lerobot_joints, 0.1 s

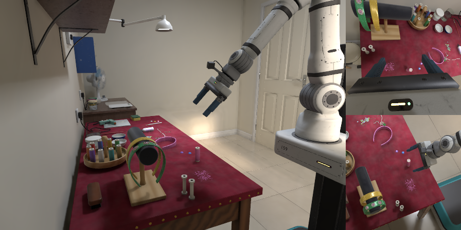R joints 23 1 139 -106 2 -99, 476 -183 282, 58 -28 -77, -7 -95 30, 95. Torso joints 496. Camera 861 532 434, -34 -91 -22, -94 35 -2
{"j1.pos": 22.6, "j2.pos": 1.3, "j3.pos": 139.4, "j4.pos": -105.7, "j5.pos": 2.4, "j6.pos": -99.0, "grip.pos": 86, "t1.pos": 496.0}

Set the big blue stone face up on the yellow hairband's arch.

{"j1.pos": 30.2, "j2.pos": 7.2, "j3.pos": 137.8, "j4.pos": -98.6, "j5.pos": -3.1, "j6.pos": -111.6, "grip.pos": 50, "t1.pos": 496.0}
